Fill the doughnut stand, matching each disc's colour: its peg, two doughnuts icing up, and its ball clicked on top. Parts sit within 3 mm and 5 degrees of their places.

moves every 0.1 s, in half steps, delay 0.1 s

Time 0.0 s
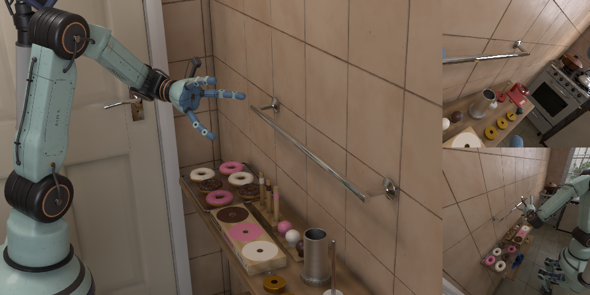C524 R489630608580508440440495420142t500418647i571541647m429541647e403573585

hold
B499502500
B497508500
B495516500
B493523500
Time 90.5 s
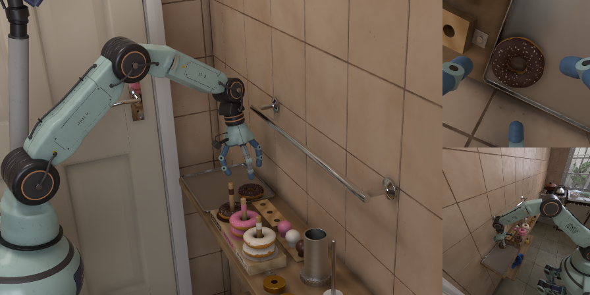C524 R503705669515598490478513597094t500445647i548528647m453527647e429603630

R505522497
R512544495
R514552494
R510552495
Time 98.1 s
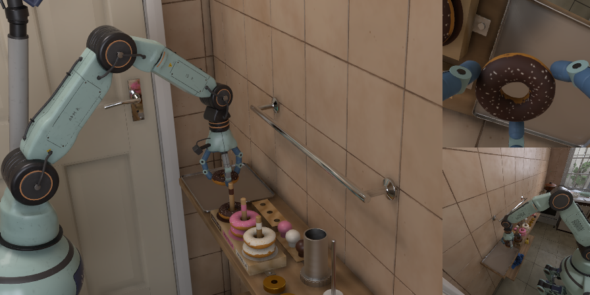C524 R487703659504600498484503599077t500453646i540523647m460523647e423594623

R511428428499530502500
R511426426497530501500
R513426426498532499500
R512428428500532500500
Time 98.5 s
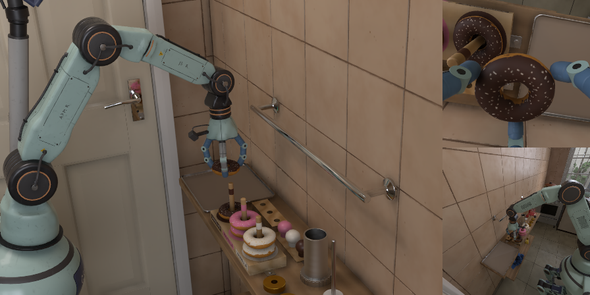C524 R489687643503600497507503600076t500453646i539523646m460522646e416586614

R511436434499528502500
R508460448497522501500
R507488465498516499500
R504524482498508499500
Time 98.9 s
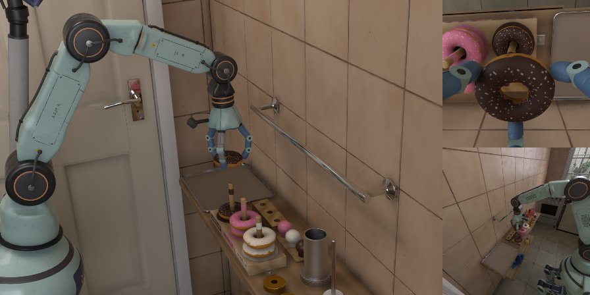C524 R491676630502600497526503596076t500453646i539523646m460522646e412582608

R503552490
R501570496
R500576500500500500500
R500586500
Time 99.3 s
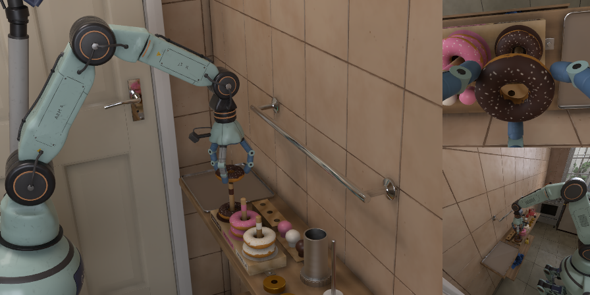C524 R491688628502600496528504596076t500453646i539523646m460522646e415584608

R500590500
R500574500
R500548500i498497500m504499500
R498524499
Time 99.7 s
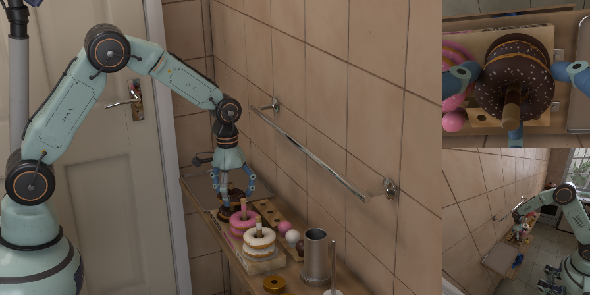C524 R492705628502600496529504596076t500453646i539523646m460522646e423590610

hold
hold
hold
R502504501
R501508503
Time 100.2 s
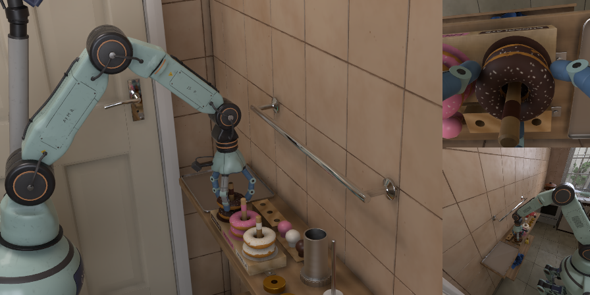C524 R491707628502600496529503596077t500453646i540522647m461523647e424591610

R502506501i496499500m503498500
R500504500i497499500m502498500
Rt500501500i499500500m501499500
Rt500499500i501500500m499501500
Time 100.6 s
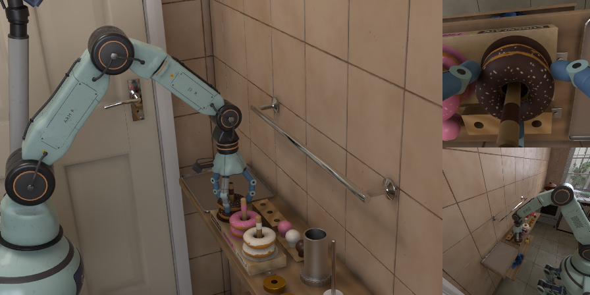C524 R492709628502600496529503596077t500453646i540522647m460523647e425591611

Rt500496500i503501500m497502500
R500500500t500494500i505502500m496503500
Ri506503500m495503500
Ri504503500
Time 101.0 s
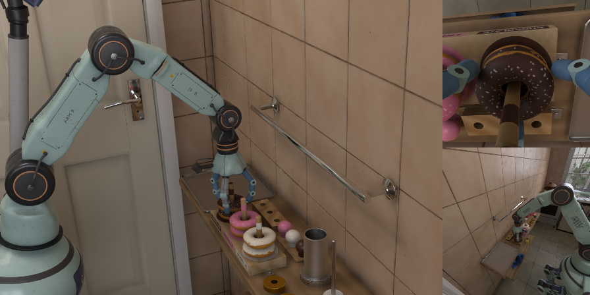C524 R492709628502600496529503596082t500450646i542523647m458525647e425591611

Rt500499500
hold
hold
R500476500t500512500i489495500m510494500
R500450500
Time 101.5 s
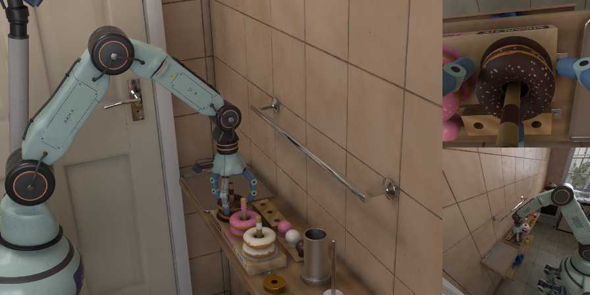C524 R492709628502600496529503596090t500447646i546526647m454527647e425591611

R501424498t500512500i490494500m510494500
R504408495t500512500i490494500m510494500
R512418483t500503499i496498499m504498499
R527436467501496498500t500504499i495497499m505497499
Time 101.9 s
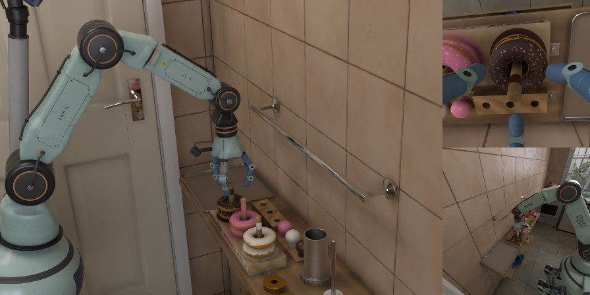C524 R492693628502600496528503596064t500461647i535520647m465520647e418586609

R546472448500490494500t500501500i498499500m501499500
R559502433499484489500t500505500i496497499m504497499
R564520424499482489500t500503501i498499501m502498501
R564526424499484489500t500502499i496498499m504498499
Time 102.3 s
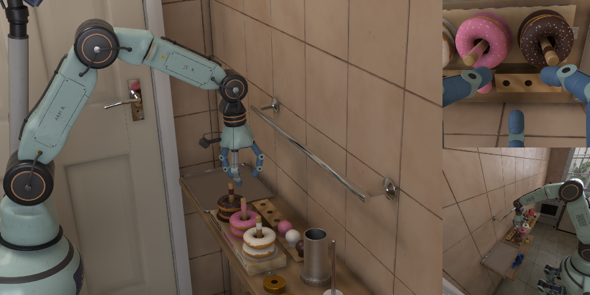C524 R501686617507600496522502598054t500465646i530517646m469518646e419586605

R566530425497486489500t500499500i501500500m499500500
R566530425498486487500t500500501i500500501m501500500
R567530423500484487500t500500501i501500501m499500501
R564530426499484489500
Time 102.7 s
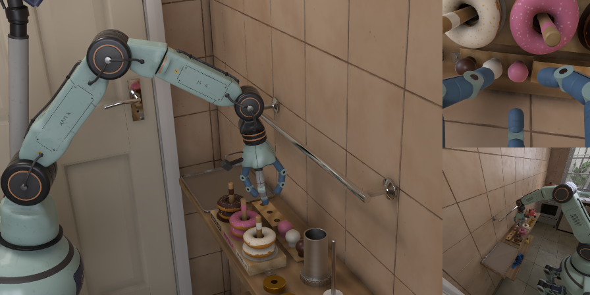C524 R516692600515599497510501599050t500467646i529516646m471516646e427592600

R561530429497486489500
R551528439497488489500
R534530460501492492500
R517530480
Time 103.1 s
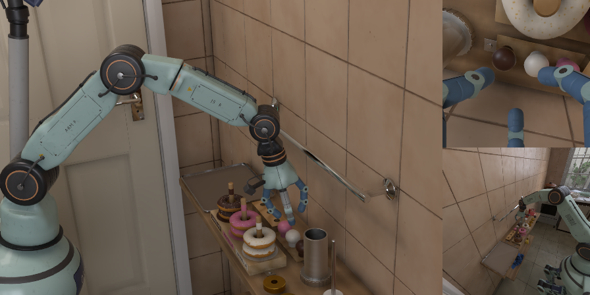C524 R529698585523597498499502600051t500467647i529516647m471516647e436600593

R506518496
R502506501
hold
R500500500
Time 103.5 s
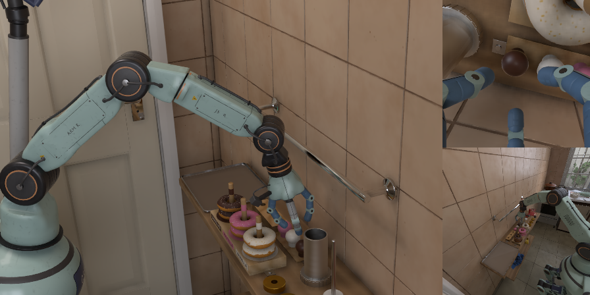C524 R531702582524597499498501600051t500467647i529516647m471516647e438603592

R500504500
R507522498
R514542496
R516552495498500499500
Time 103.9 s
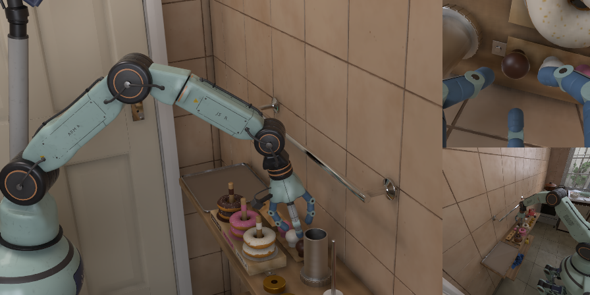C524 R532706582524597499498502600051t500467647i529516647m471516647e439604592

R514554496
R509546499
R502536501
R500520500500500500500
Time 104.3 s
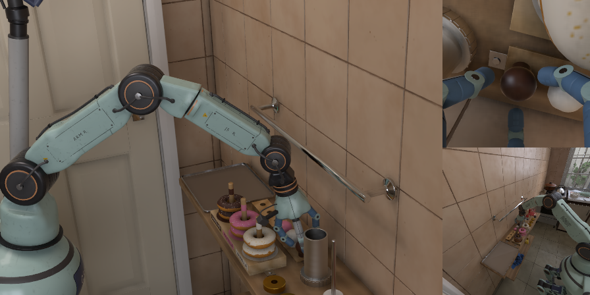C524 R535716581524597498498502600051t500467647i529516647m471516647e444611591

hold
hold
Rt500506500i495497500m505498500
hold
Rt500506500i495497500m505498500
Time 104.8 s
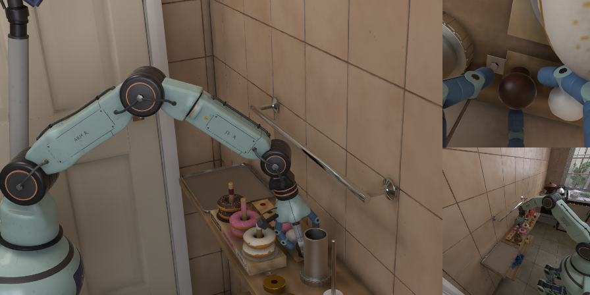C524 R535718581524597498498502600049t500468647i528516647m472516647e445612591

Rt500506500i495497500m505497500
Rt500506500i495497500m505497500
Rt500503500i495497500m505497500
Rt500503498i495497498m504497498
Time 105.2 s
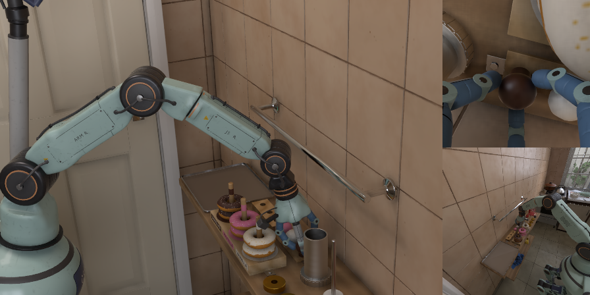C524 R535718581524597498498502600036t500475647i523513647m477514647e445612591

Rt500508496i490494495m510494495
Rt500513494i484491492m515491492
Ri484491492m516492493
hold
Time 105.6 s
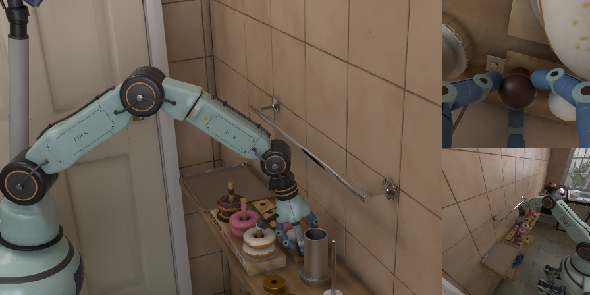C524 R535718581524597498498502600034t500476646i522512647m478512646e445612591

Rm515492493
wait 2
R497476501
R494454504
R484440518
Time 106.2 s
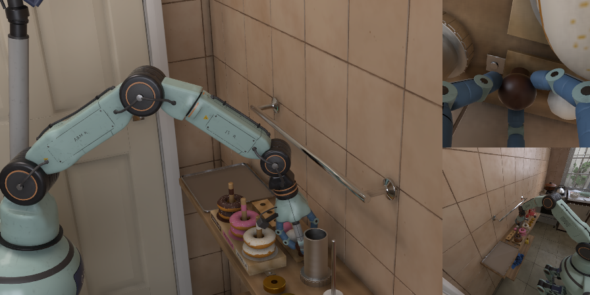C524 R535716581524597498498502600034t500476646i522512647m478512646e444611591

R471436533
R454442552
R441454565
R437460572
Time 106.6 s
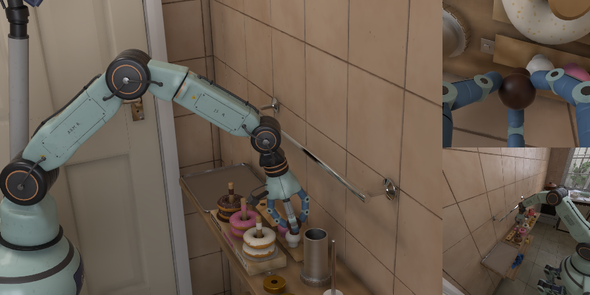C524 R528703588525597498498502600034t500476646i522512647m478512646e436600595

R435462572
R434462573
R435462572
R435462572
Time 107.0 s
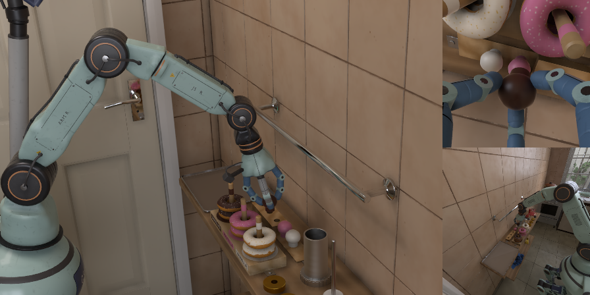C524 R514695604525597498498502600034t500476646i522512647m478512646e423589601

R437462572
R438462570
R441464567
R454474550
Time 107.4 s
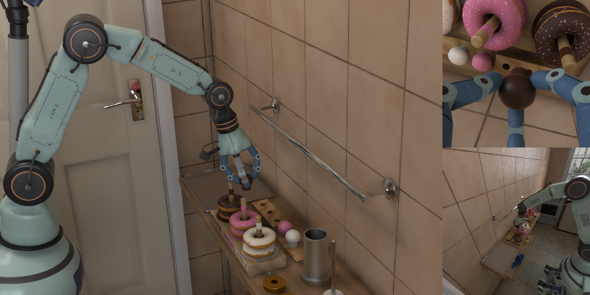C524 R500686620525597498498502600034t500476646i522512647m478512646e411581604

R468482534
R486492517
hold
R500500500
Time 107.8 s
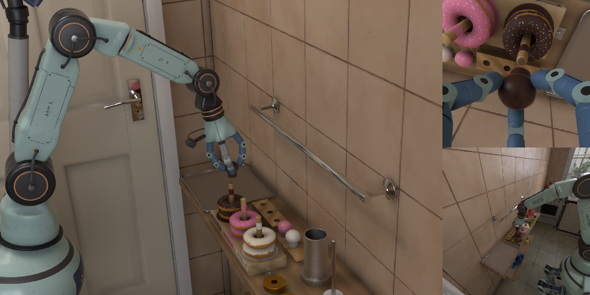C524 R493682628524597498498502600034t500476646i522512647m478512646e405578605

hold
Ri485490492m516493493
R499508497499500502500
R495514496499500504500
R496516494497500503500
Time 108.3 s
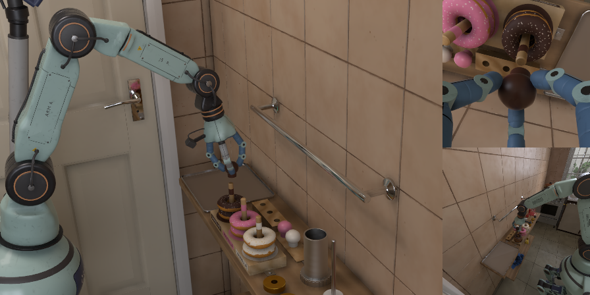C524 R492682628524597498498502600034t500476646i522512646m478513646e405578605

R496516494
R496518499
R498516499
R498514499
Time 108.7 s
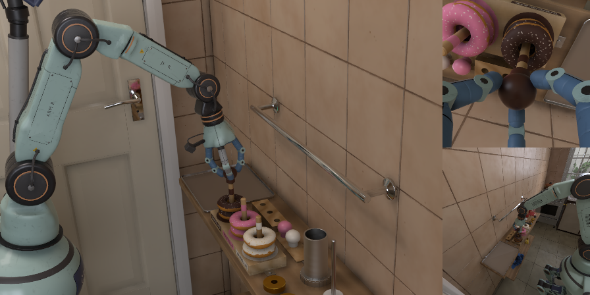C524 R491686627522597497498504600034t500476646i522512646m479513646e406579606

R498512499
R498508499
hold
R500500500
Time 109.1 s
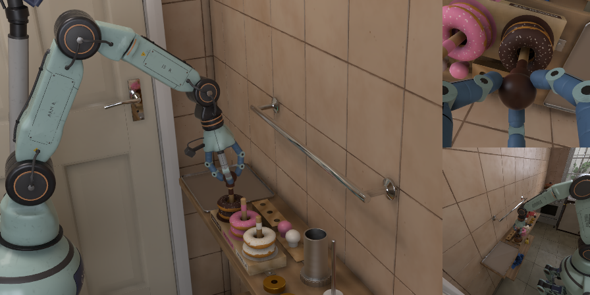C524 R491689627522597497498503600034t500476646i522512646m479513646e407579606

Rm514492493
Rt500515494i480489490m518490491
R500504500t500524488i470483481m528484482
R500510500t500529485i465480475m534481477
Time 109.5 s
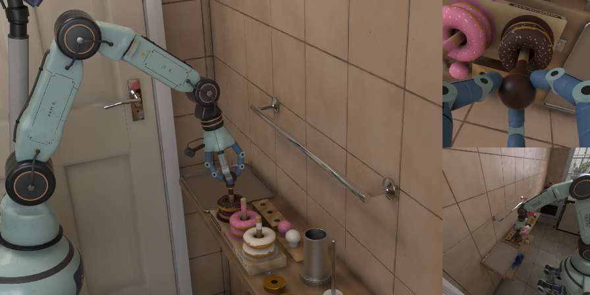C524 R491689627522597497498503600033t500476646i522512646m479513646e407579606

R500512500t500529484i465480474m534481476
R500514500
R500518500i465480475
R499520502t500528485
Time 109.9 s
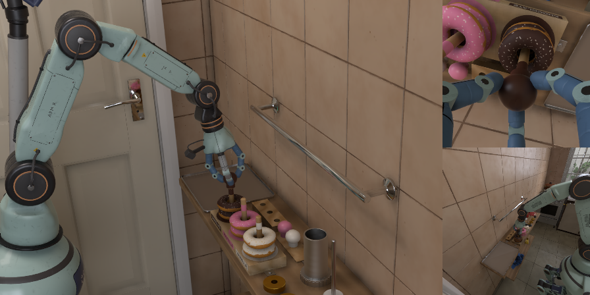C524 R491690627523597497498503600032t500477646i521512646m479512645e408580606

R499524502
R500500500
hold
R503502499
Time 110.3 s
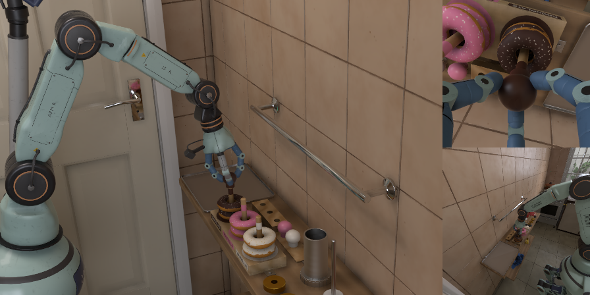C524 R491690628523597497498503600032t500477646i521512646m479512645e408580606

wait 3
Rt500515493i481489490m519489491
Rt500499500i499500500m501500500
R498502499t500498500i502501500m498501500
Rt500496500i503502500m497502500
Rt500494500i504503500m496503500
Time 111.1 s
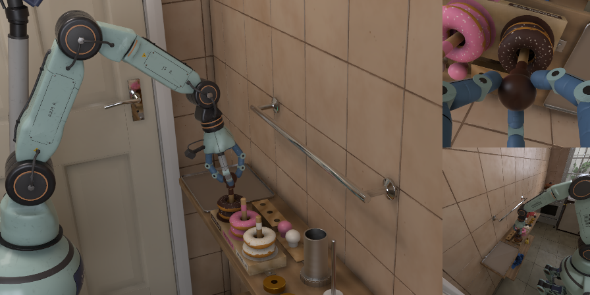C524 R491690627522597497498503600036t500474646i523512646m477513646e408580606

Rt500494500i505503501m495504501
Ri503502501m497502501
hold
hold
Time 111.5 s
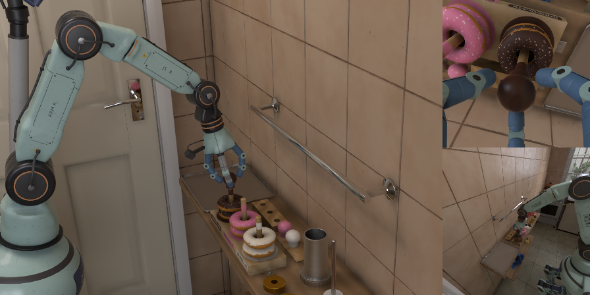C524 R491690627522597497498503600047t500468646i527515647m473516646e408580606

hold
hold
R500478500t500499500i501501500m499500500
R503456499
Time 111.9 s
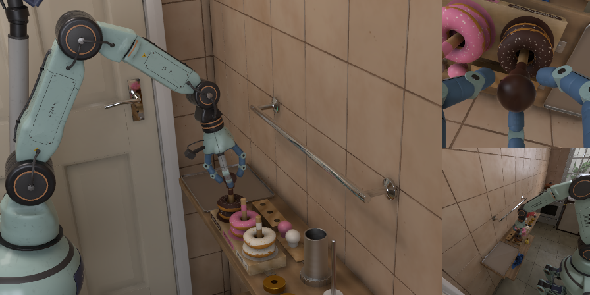C524 R491690627522597497498503600048t500468646i528515647m472516646e408580606

R509444492
R518446483
R528466473499490502500
R536496465499480502500
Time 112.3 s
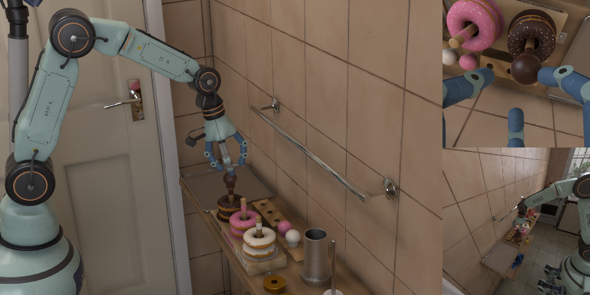C524 R493679625522597497498503600050t500467646i529516647m472516646e404578604

R550524455499476502500
R559542446499474502500
R563550442499474502500
R563550442500476500500
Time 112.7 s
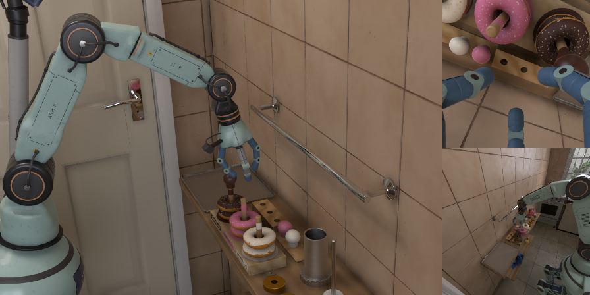C524 R503683616521598501481504598050t500467646i529516647m472516646e413582603

R565552441500474500500
R563548442500474500500
R560550444499476502500
R557546447500478500500
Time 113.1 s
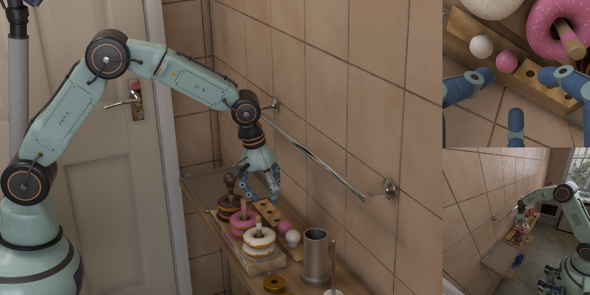C524 R517694603519598505462503592050t500467646i529516647m472516646e427592599

R544536460500482500500
R530524472500488500500
R513510487
R503502497
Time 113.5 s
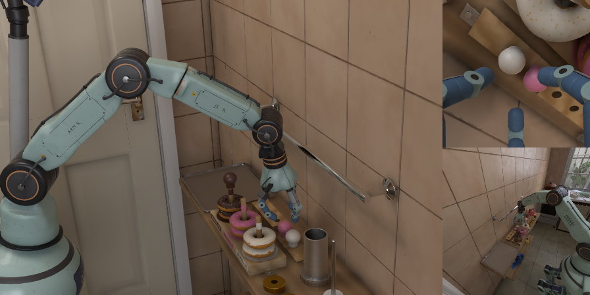C524 R527702594517598507450502586050t500467646i529516647m472516646e438602595

hold
hold
R506522502
R511544504
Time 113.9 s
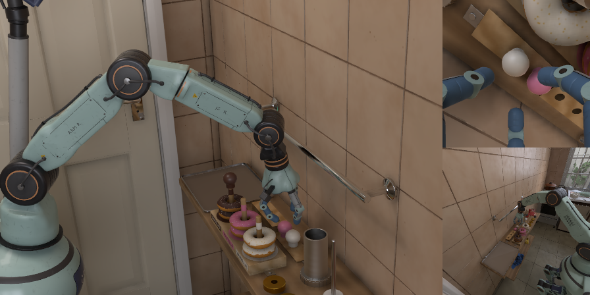C524 R527702593517598507450503586050t500467646i529516647m472516646e438602594

R513556504
R511556504499500497500
R506546500
R503534499
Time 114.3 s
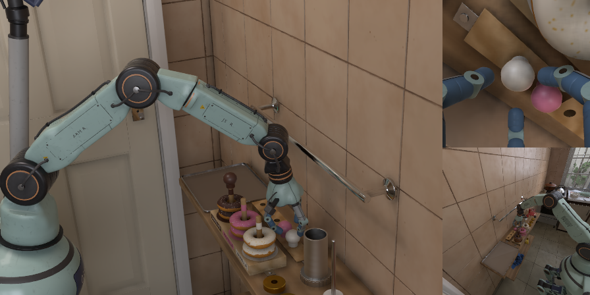C524 R530713594517598507450503586050t500467646i529516647m472516646e443608595

R500520500
hold
hold
Rt500504500i495497500m504498500
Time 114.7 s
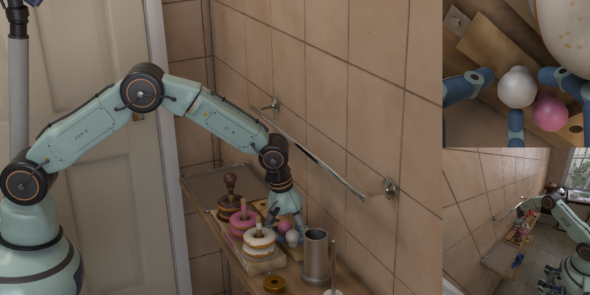C524 R530718594518598506450504586050t500467646i529516647m472516646e444611595

hold
Rt500504500m504498500
Rt500504500i495497500m504498500
Rt500504500i495497500m504498500
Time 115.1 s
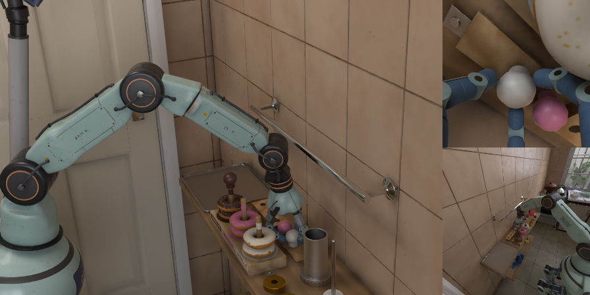C524 R530718594518598506450504586041t500471646i524514647m475514646e444611595

Rt500504500i495497500m504498500
Rt500499500i500500499m504498500
Rt500503499i495497498m503498499
Rt500508497i489494495m509495496
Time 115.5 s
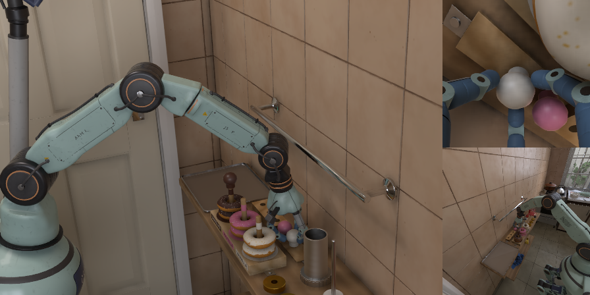C524 R530718594518598506450504586037t500472647i522513647m478513647e444611595

Rt500510497i487493495m510494495
hold
Ri489493495
hold
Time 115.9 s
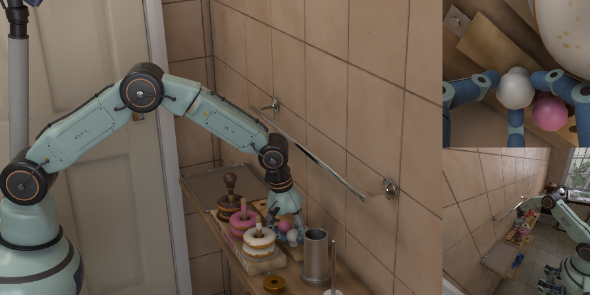C524 R530718594518598506450504586034t500474646i521512647m479512646e444611595

hold
R500480500
R499460497
R493440496
R486432491
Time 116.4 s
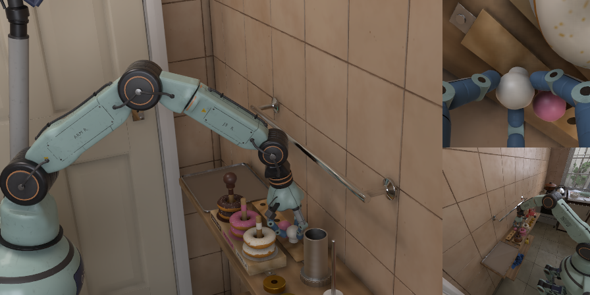C524 R530714594518598506450504586034t500474646i521512647m479512646e443608595

R475430486
R464428480
R452432474
R443438467501498503500i489492495m510495496
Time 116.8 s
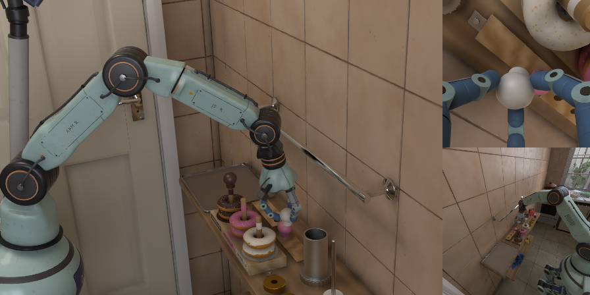C524 R525698591519598506450504586034t500474646i521512647m479512646e435599594

R440440466
R443446467t500510496i488492494m512494495
R455460475t500512495i486491493m513493494
R472474483i485491493m514492494
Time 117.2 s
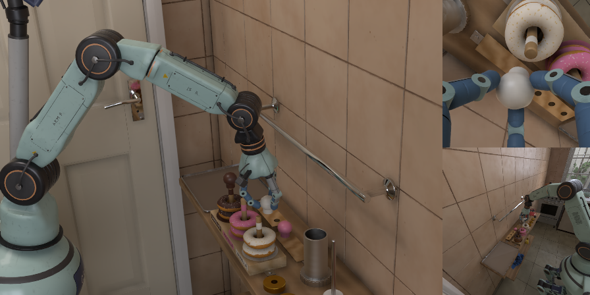C524 R512685584518598507449503586034t500474646i521512647m479512646e422588592

R488486492t500510496i487492494m511493495
R497496497t500508497i490493496m509495496
hold
hold
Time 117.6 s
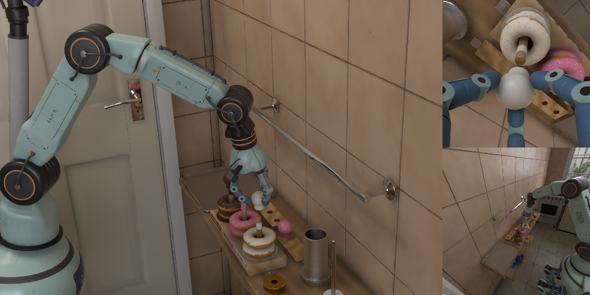C524 R509682581518598507449503586034t500474646i521512647m479512646e418585592

R497508497501500498500
R496516492499500496500
R496518492
R496518494501500498500
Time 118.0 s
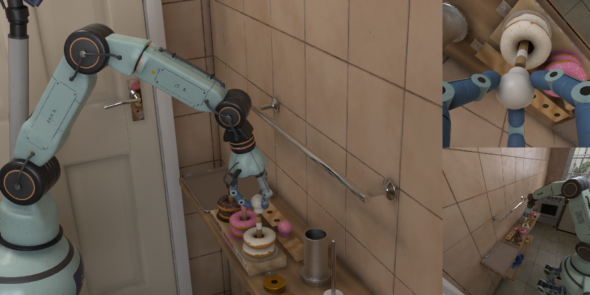C524 R508684580519598507449504586034t500474646i521512647m479512646e418585591

R497518495501500498500
R501516498
R499514502
R497512503
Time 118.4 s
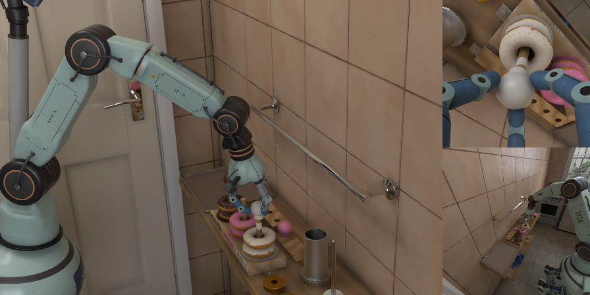C524 R508688579520598507449504586034t500474646i521512647m479512646e419585591

R497508501
hold
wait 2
R500502500t500514494i483489491m515490492
R500506500t500521491i475484485m523485486
